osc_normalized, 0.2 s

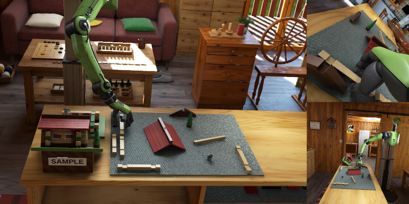R 161 -568 32, -2 -12 -99, 100 1 -2, 26, tips 15 26 124, 23 67 125, 7 67 125, -10 41 66. Base. Camera 98 -2123 1036, 11 87 -49, 99 -9 8

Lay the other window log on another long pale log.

[-0.003, -0.003, -0.031, -0.017, -0.013, -0.006, 0.45, 0.000, 0.000, 0.000, 0.000, 0.000, 0.000, 0.000, 0.000, 0.000, 0.000, 0.000, 0.000, 0.000, 0.000, 0.000]
